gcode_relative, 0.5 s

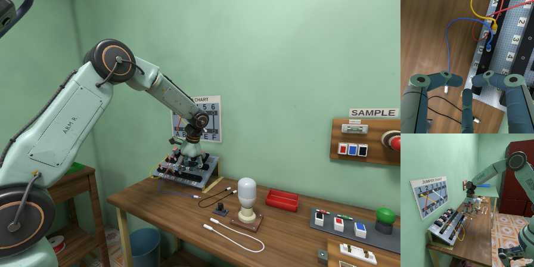R 506 -5 111, 8 34 -94, 98 -21 1, 18, tips 0 -17 133, 15 8 133, -15 9 132. Base. Camera -100 -491 418, 82 55 -19, 55 -84 -5

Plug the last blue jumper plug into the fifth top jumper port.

G91 G1 X-9.1 Y-9.9 Z-14.5 A-9.8 B-7.1 C35.9 S18.2
